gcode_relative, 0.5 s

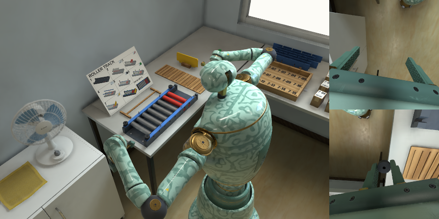R 320 -426 904, 0 -1 -100, 98 21 0, 28. L 362 443 968, 1 -1 -100, -97 25 -1, 110. Base. Camera -208 875 1998, 43 -59 -69, -83 -55 -5

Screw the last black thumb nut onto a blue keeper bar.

T1 G91 G1 X71.8 Y95.6 Z-0.5 A-0.1 B-0.3 C25.1 S18.5
